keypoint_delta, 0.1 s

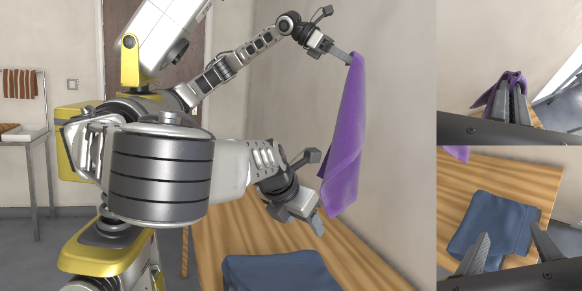R 191 307 614, 51 74 43, 64 0 -76, 60. L 368 -28 952, 80 47 -36, -41 0 -91, 4. Base. Camera 1363, 1 24 97, 100 -5 0

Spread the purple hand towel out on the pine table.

R500500500 L500500500502499504498499496 B500500500
